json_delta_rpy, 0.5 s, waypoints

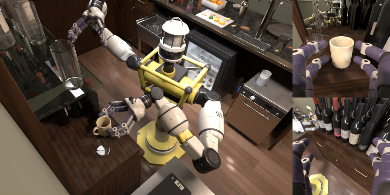R 362 -500 243, 79 36 -50, 41 -91 -2, 202, tips 29 -117 235, 29 116 235, -29 116 235, -29 -116 235. L 704 -19 59, 91 -37 -18, -37 -93 0, 89, tips 29 57 234, 29 -58 235, -29 -58 235, -29 58 235. Camera 1143 536 1059, -55 -37 -75, -59 81 3

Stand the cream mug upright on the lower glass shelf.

{"right": {"position": {"x": -0.7, "y": -0.4, "z": 0.2}, "rotation": {"roll": 0.1, "pitch": 0.0, "yaw": 0.0}}, "left": {"position": {"x": -0.8, "y": 0.1, "z": 0.1}, "rotation": {"roll": -0.1, "pitch": -0.7, "yaw": 0.2}, "grip": 0.40, "thumb": {"thumb_x": 0.0, "thumb_y": -5.0, "thumb_z": 0.0}, "index": {"index_x": 0.0, "index_y": 5.0, "index_z": 0.0}, "middle": {"middle_x": 0.0, "middle_y": 5.0, "middle_z": 0.0}, "ring": {"ring_x": 0.0, "ring_y": -5.0, "ring_z": 0.0}}}
